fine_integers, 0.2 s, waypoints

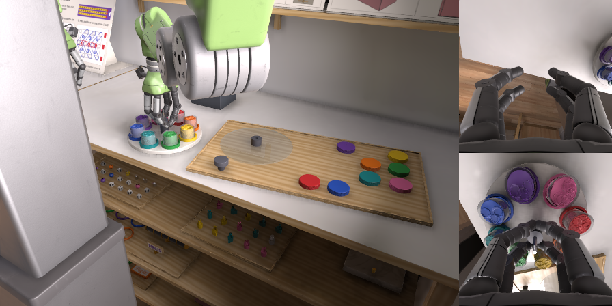R 413 218 847, 0 0 -100, 99 -12 0, 0, tips 19 -4 146, 18 6 146, -18 5 146, -18 -6 146. L 328 496 935, 0 0 -100, 23 -97 0, 40, tips 18 28 147, 18 -28 147, -18 -28 146, -18 28 147. Base. Camera -256 -385 1277, 74 43 -52, 51 -86 1
41336,21837,84705,-23476,-20877,23,0,1907,-411,14641,1842,616,14591,-1842,472,14601,-1842,-582,14579,32803,49581,93473,-31181,-3688,70,4013,1821,2838,14663,1842,-2775,14676,-1842,-2755,14607,-1842,2823,14700,0,0,0

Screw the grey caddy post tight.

41344,21862,84724,-26831,-16344,40,0,1871,1170,13820,1842,-1445,13449,-1842,-1684,13345,-1842,1665,13373,32797,49587,93465,-31180,-3689,67,4024,1812,2853,14689,1842,-2736,14655,-1842,-2764,14601,-1842,2887,14720,8,7,2
